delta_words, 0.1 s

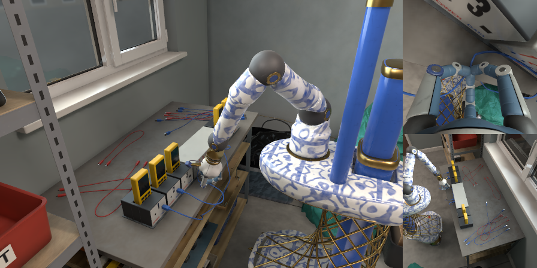R -5 729 943, -19 94 28, 45 -17 88, 0, tips 0 -7 133, 6 5 135, -6 4 132. Base. Camera 1501, -2 47 88, 100 4 0

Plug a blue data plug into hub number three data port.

R up 17 tipaway 0 open 2t500510493i484490485m513491490 B500500500
